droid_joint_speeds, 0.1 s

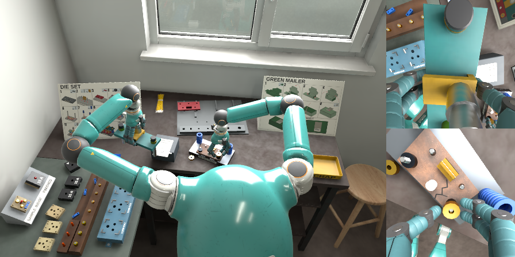R joints 121 46 -99 103 98 -68 151, 468 -44 814, -1 0 -100, 33 -94 0, 29, tips 0 -24 145, 12 23 147, -12 23 146. L joints 105 93 -62 110 -74 98 11, 455 334 989, 0 0 -100, 84 -54 0, 65, tips 0 41 145, 12 -41 146, -12 -41 146. Torso joints 396. Base. Camera -542 209 1979, 71 -9 -69, -12 -99 1

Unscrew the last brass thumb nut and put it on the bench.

[0.01, 0.01, 0.00, -0.01, 0.05, 0.03, 0.31, 0.77, 0.000, 0.000, 0.000, 0.000, 0.000, 0.000, 0.000, 0.000, 0.000, 0.00, -0.01, 0.00, 0.00, 0.00, 0.00, 0.01, 0.60, 0.000, 0.000, 0.000, 0.000, 0.000, 0.000, 0.000, 0.000, 0.000, 0.000, 0.000, 0.000, 0.00]
